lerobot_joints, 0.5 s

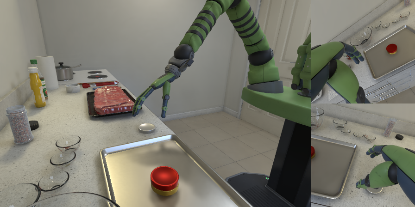R joints -22 46 -18 95 -21 1 40, 753 -61 994, 7 34 -94, 99 -11 3, 87, tips 17 43 148, 26 142 130, 6 148 137. L joints -2 10 -4 105 -30 29 13, 629 325 1185, 0 0 -100, -100 0 0, 118, tips 15 27 141, 23 -110 144, 6 -110 144. Torso joints 538. Camera 1015 482 1243, -37 -87 -33, -92 39 1
{"right_j1.pos": -22.5, "right_j2.pos": 46.1, "right_j3.pos": -17.5, "right_j4.pos": 95.4, "right_j5.pos": -20.6, "right_j6.pos": 0.7, "right_j7.pos": 40.3, "right_grip.pos": 74, "right_thumb_x.pos": 16.6, "right_thumb_y.pos": 42.8, "right_thumb_z.pos": 148.3, "right_index_x.pos": 25.5, "right_index_y.pos": 142.1, "right_index_z.pos": 129.8, "right_middle_x.pos": 5.6, "right_middle_y.pos": 148.4, "right_middle_z.pos": 136.7, "left_j1.pos": -1.6, "left_j2.pos": 9.8, "left_j3.pos": -3.9, "left_j4.pos": 105.3, "left_j5.pos": -29.6, "left_j6.pos": 29.1, "left_j7.pos": 12.7, "left_grip.pos": 100, "left_thumb_x.pos": 15.1, "left_thumb_y.pos": 27.5, "left_thumb_z.pos": 140.9, "left_index_x.pos": 23.2, "left_index_y.pos": -110.2, "left_index_z.pos": 143.8, "left_middle_x.pos": 6.1, "left_middle_y.pos": -110.3, "left_middle_z.pos": 143.7, "t1.pos": 537.7}

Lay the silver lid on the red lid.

{"right_j1.pos": -7.4, "right_j2.pos": 38.6, "right_j3.pos": -8.4, "right_j4.pos": 101.3, "right_j5.pos": -25.4, "right_j6.pos": 0.0, "right_j7.pos": 33.4, "right_grip.pos": 74, "right_thumb_x.pos": 16.6, "right_thumb_y.pos": 43.0, "right_thumb_z.pos": 148.3, "right_index_x.pos": 25.0, "right_index_y.pos": 141.9, "right_index_z.pos": 129.5, "right_middle_x.pos": 5.5, "right_middle_y.pos": 147.5, "right_middle_z.pos": 137.5, "left_j1.pos": -1.6, "left_j2.pos": 9.8, "left_j3.pos": -3.9, "left_j4.pos": 105.2, "left_j5.pos": -29.7, "left_j6.pos": 29.1, "left_j7.pos": 12.7, "left_grip.pos": 100, "left_thumb_x.pos": 15.1, "left_thumb_y.pos": 27.5, "left_thumb_z.pos": 140.9, "left_index_x.pos": 23.2, "left_index_y.pos": -110.2, "left_index_z.pos": 143.8, "left_middle_x.pos": 6.1, "left_middle_y.pos": -110.3, "left_middle_z.pos": 143.7, "t1.pos": 537.7}
